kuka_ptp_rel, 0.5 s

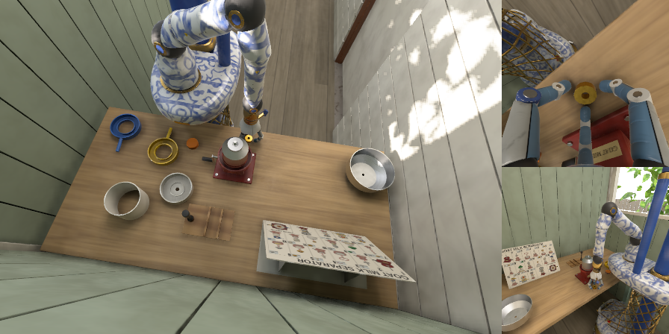R joints -71 48 1 131 -35 1 83, 158 301 17, 0 0 -100, 92 39 0, 50, tips 0 -33 147, 28 16 147, -28 16 147. Torso joints 573. Base. Camera 693 341 942, -39 -1 -92, -16 98 6

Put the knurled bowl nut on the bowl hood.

GRIP(16.2)
SET_thumb({thumb_x 0.0, thumb_y 11.3, thumb_z 0.1})
SET_index({index_x -9.4, index_y -5.3, index_z 0.1})
SET_middle({middle_x 9.0, middle_y -5.2, middle_z 0.1})
